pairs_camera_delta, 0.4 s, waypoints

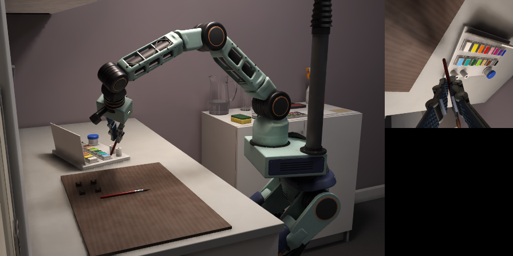R -255 27 1407, -11 61 79, -92 -36 16, 7. Base. Camera 482, -1 -97 -24

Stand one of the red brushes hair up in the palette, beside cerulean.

position x=-14 y=-29 z=+70 rotation rx=+14.8 ry=-0.5 rz=-19.6 grip=-7
